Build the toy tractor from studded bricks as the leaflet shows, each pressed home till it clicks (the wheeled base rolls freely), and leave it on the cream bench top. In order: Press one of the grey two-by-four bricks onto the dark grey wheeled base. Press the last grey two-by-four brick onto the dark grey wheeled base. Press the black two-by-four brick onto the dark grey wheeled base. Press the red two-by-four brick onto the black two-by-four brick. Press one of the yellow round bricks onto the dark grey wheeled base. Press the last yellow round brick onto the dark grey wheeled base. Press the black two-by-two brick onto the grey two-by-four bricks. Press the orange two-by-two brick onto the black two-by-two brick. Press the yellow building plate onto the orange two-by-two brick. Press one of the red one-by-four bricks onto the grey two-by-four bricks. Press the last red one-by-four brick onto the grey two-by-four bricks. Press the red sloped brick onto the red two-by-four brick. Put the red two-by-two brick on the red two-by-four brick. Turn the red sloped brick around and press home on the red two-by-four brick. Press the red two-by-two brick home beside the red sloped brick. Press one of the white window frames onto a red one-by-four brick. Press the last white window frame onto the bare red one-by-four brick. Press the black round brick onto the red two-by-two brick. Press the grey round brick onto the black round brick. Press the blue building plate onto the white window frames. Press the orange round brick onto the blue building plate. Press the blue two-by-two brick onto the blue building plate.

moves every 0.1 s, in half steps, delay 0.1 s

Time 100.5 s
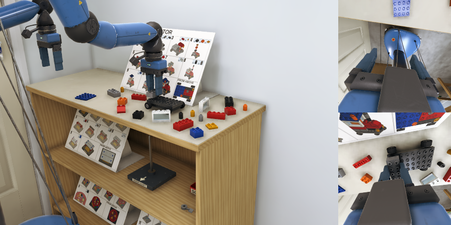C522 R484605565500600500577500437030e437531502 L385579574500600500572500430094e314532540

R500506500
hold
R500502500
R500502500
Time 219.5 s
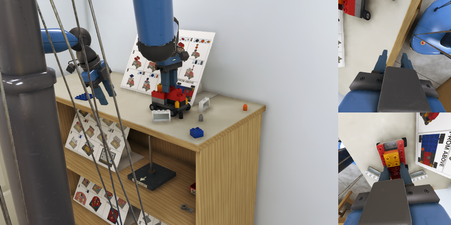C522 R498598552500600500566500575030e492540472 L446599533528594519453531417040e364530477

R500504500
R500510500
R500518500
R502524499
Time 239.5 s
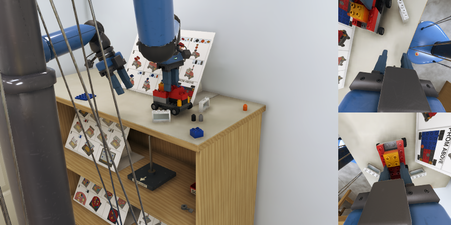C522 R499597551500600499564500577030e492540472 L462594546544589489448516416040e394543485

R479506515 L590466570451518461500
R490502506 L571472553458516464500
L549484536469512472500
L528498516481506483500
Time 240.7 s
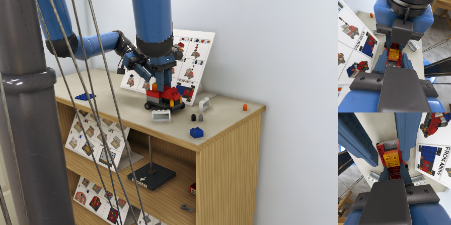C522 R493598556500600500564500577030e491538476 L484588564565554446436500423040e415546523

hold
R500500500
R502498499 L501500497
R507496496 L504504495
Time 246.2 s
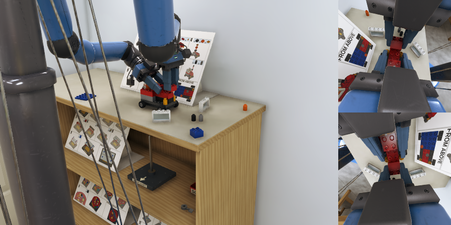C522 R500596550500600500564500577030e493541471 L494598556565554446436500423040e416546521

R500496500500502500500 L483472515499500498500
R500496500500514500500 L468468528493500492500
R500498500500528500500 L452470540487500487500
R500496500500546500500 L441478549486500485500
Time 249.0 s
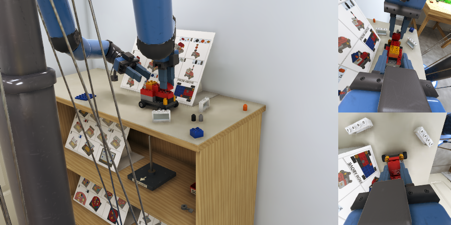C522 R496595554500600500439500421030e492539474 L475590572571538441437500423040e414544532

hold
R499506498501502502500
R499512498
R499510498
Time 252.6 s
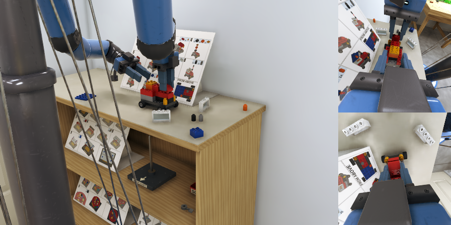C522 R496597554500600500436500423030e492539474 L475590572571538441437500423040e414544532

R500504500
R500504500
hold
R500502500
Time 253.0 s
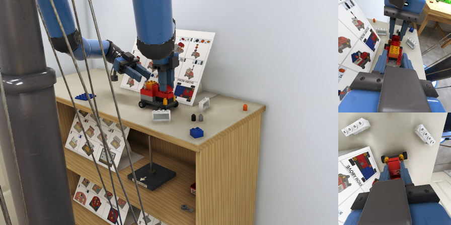C522 R496597554500600500436500423030e492539474 L475590572571538441437500423040e414544532

R500504500
R500504500
R500508500
R502514499
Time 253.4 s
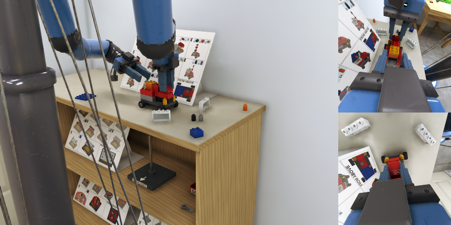C522 R496597554500600500436500423030e492539474 L475590571571538441437500423040e414544532

R502520499
R502522499
R502524499
R502526496
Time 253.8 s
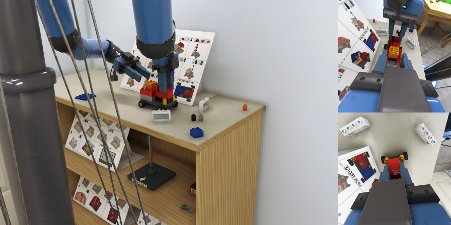C522 R496598554500600500436500423030e492539475 L475590571571538442437500423040e414544532

R502524496
R502514496
R502504496
R502502496
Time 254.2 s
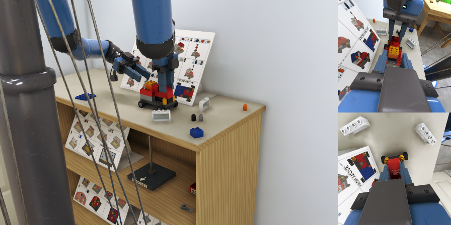C522 R496598554500600500436500423030e492539474 L475590571571538442437500423040e414544532

hold
hold
hold
hold
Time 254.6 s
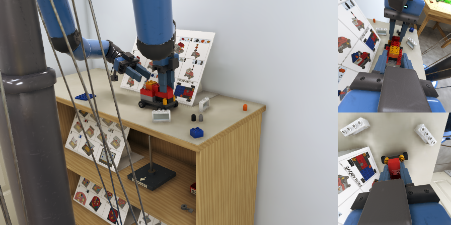C522 R496598554500600500436500423030e492539474 L475590572571538441437500423040e414544532

hold
R500502500500498500514
hold
hold
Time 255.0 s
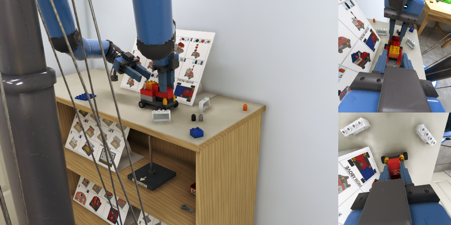C522 R496598554500600500436500423030e492539474 L475590571571538441437500423040e414544532

hold
hold
R497496502 L502502496500502500500
R491492508 L507506491
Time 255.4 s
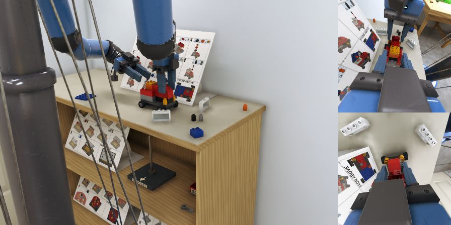C522 R496599554500600500436500423044e492539474 L475590571571538441437500423040e414544532

R483494515 L515510486
R475498520500502500500 L522512482
R470498525 L524512479
R469498523 L523512480
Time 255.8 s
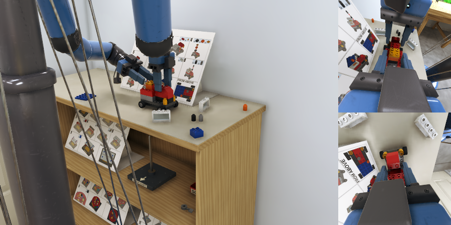C522 R492598557500600500436500423044e490538477 L479592568571538441436500423040e415544531

R478498518 L518512483
R487500510 L510512489
R494500506 L506510494
R498500501 L503506498
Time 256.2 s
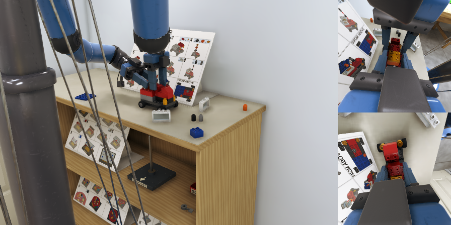C522 R487598561500600500436500423044e489536481 L482595565571538441436500423040e416544529

L500504500
L500506500
L500506500
L500506500
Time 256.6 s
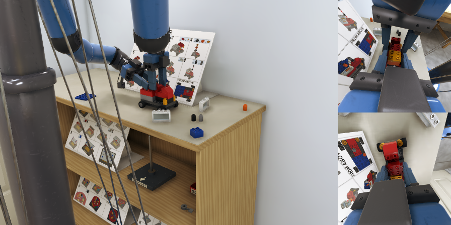C522 R487597561500600500436500423044e489536481 L482596565571538441436500423040e416544530

L500508500
hold
hold
hold
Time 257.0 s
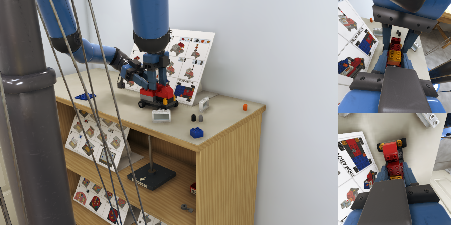C522 R487597561500600500436501423044e489536481 L482596565571538441436500423040e416544530

hold
R502500503
hold
hold
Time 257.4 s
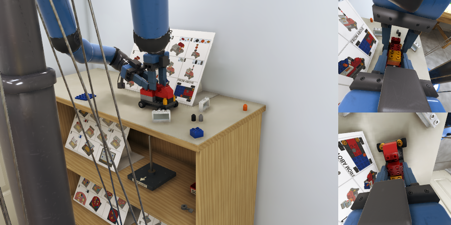C522 R487597561500600500436501423044e489536481 L482596565571537441436500423040e416544530

hold
R499502503
R499504503498500501460 L500510500
R501504502498498501460 L500512500
R501502502500498500460 L502514499
hold
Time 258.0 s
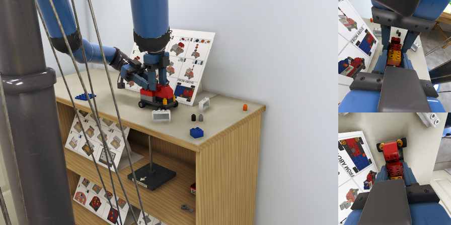C522 R487598561500600500436500423044e489535482 L482596565571537441436500423040e416544531

R501502502500500500463
hold
L500514500
hold
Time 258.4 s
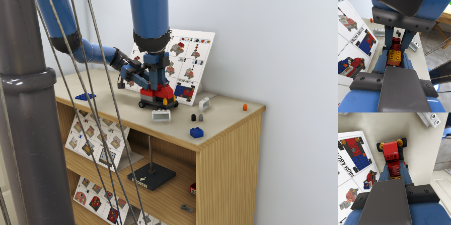C522 R487598561500600500437500423030e489536481 L482596565571537440436500423040e416544531

hold
hold
hold
R501500502
R501498502
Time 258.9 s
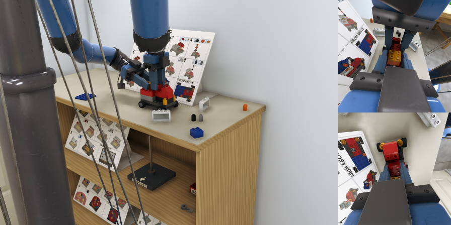C522 R487598561500600500437500423030e489536481 L482596565571537440436500423040e416544531

R501494502
R501492502
R501490502
R501490502
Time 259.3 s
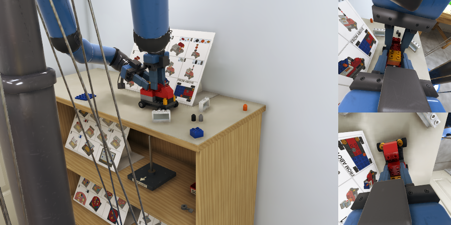C522 R487597561500600500437500423030e489536481 L482596565571537440436500423040e416544531

R501492502
R501494502
hold
R502500503
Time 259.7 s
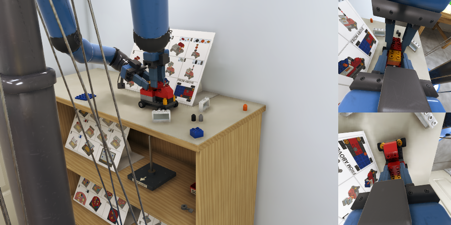C522 R487595561500600500437500423030e489536481 L482596565571537440436500423040e416544531

R502500503
hold
R501500502
hold
hold
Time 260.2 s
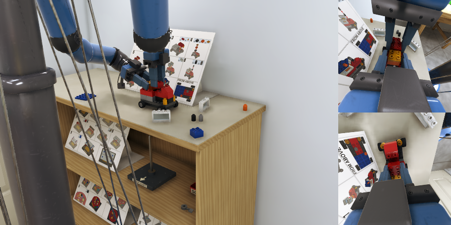C522 R487595561500600500437500423030e489536481 L482596565571537440436500423040e416544531

R503502501 L502508499
R506502499 L500502500
R509500495 L497492502
R511498491 L488482507
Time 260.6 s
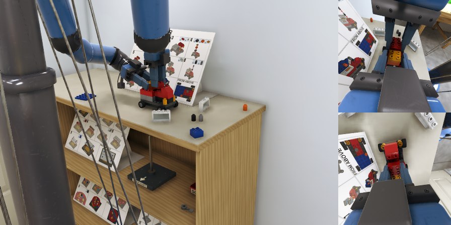C522 R488595560500600500436500423030e489536481 L482596565571538441436500423040e416544530

R509498492 L463474524
R506498494 L438474541502500503500
L423490543512500516500
L417508537525500530500
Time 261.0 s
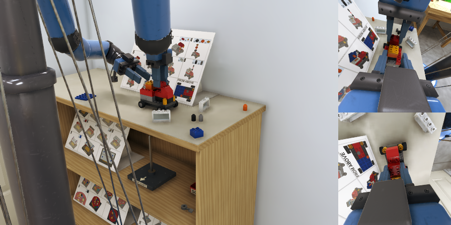C522 R490595559500600500437500423030e490537479 L472591572570541442436500423040e414544531

L420518529535500544500
L425520523541500553500
R501500497 L430520523544498558500
L429522526545498557500
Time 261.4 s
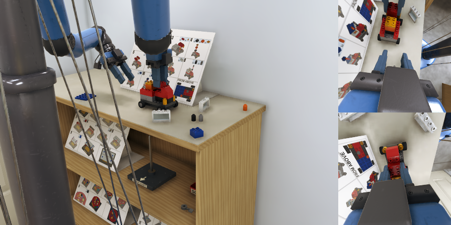C522 R490595559500600500437500423030e490537479 L455595578550576458437499422040e411545525

L422522530545498557500
L414522532544498555500
L407520532539498547500
L409520526531498537500
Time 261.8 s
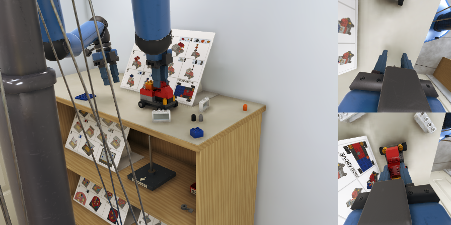C522 R490595559500600500437500423030e490537479 L438599585514598488439499421040e410547515

L428516520519500524500
L453510511
L475506505502500503500
hold
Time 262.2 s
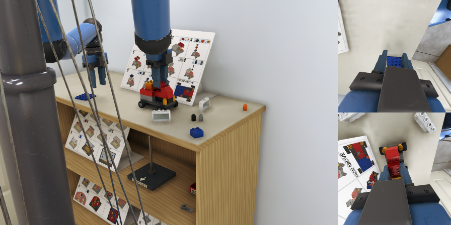C522 R490595559500600500437500423030e490537479 L424602588501600499440500420040e409547510

hold
hold
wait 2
R499498498
hold
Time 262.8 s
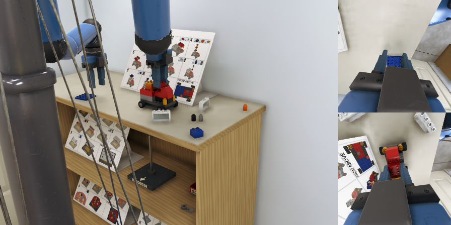C522 R490595559500600500437500423030e490537479 L424602588500600500440500420040e409547510

R499500498
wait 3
R502502499
R503504498500502500500
R502506499
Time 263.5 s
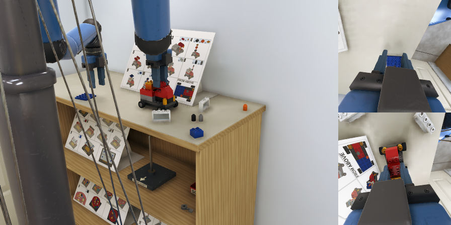C522 R490595559500600500437500423030e490537479 L424603588500600500440500420040e409547510

R500508500
R499506498
R499504498
hold
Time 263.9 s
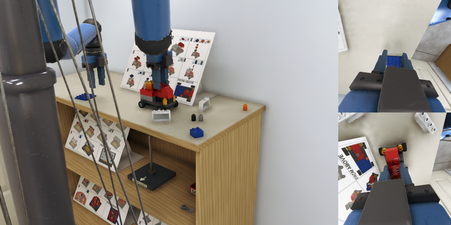C522 R490597559500600500436500423030e490537479 L424603588500600500440500420040e409547510

R500502500
R500502500
R500504500
R500504500
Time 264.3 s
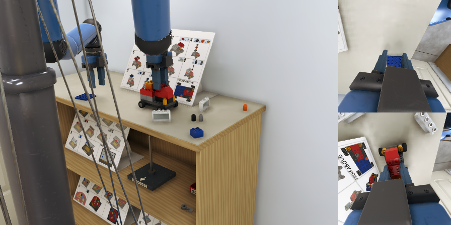C522 R490597558500600500436500423030e490537479 L424603588500600500440500420040e409547510

R502506499
R502512499
R502518499
R502522499
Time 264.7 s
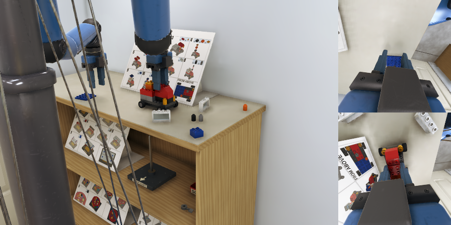C522 R490598559500600500436500423030e490537479 L424602588500600500440500420040e409547510

R501522497
R502522496
hold
R504512495
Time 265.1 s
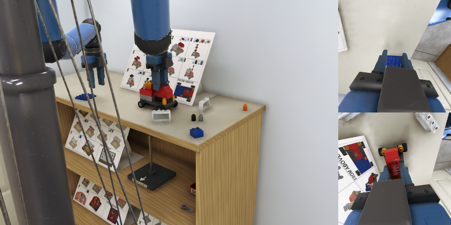C522 R490598559499600501436500423030e490537479 L423602588500600500440500420040e409547510

R504504495
R502502496
hold
hold
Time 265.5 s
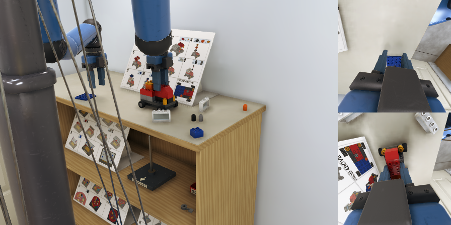C522 R490598559500600501436500423030e490537478 L424603588500600500440500420040e409547510

R501502497499500498510
hold
R500502500
hold
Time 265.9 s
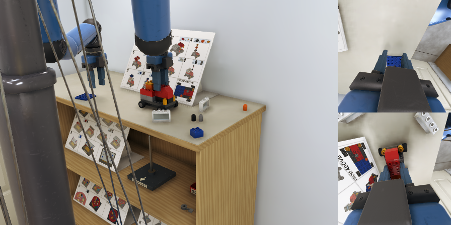C522 R490598558500600501436501423030e490537478 L424602588500600500440500420040e409547510

hold
hold
R499496498
R500480500
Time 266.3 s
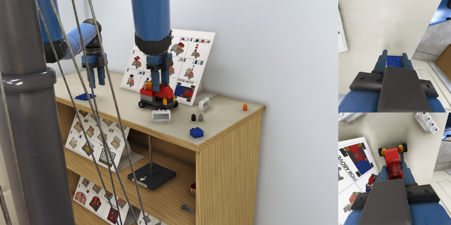C522 R490598558500600500436500423040e490537478 L424603588500600500440500420040e409547510

R502464499
R510462494500498500500
R523470488500496500539
R552488478500494500500
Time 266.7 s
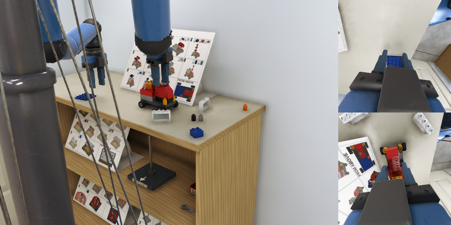C522 R491592558500600500436500423040e490538478 L424603588500600500440500420040e409547510

R581508468498492501500
R602524468498488501500
R610530474500486500500
R606532486500488500500
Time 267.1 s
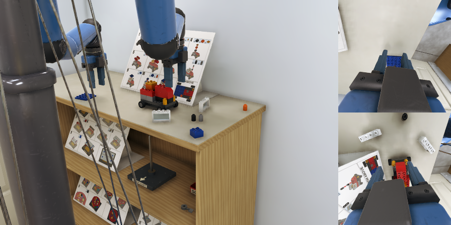C522 R507593552500600500442500419076e495539474 L424602588500600500440500420040e409547510

R594532498500488500500
R571530507502490499500
R547526512501492497500
R522520510
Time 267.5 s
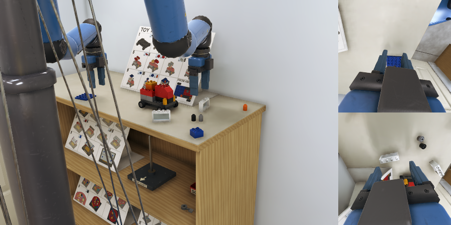C522 R528600551499600500449500414079e503538475 L424602588500600500440500420040e409547510

R508514505500498500500
hold
R500500500
hold
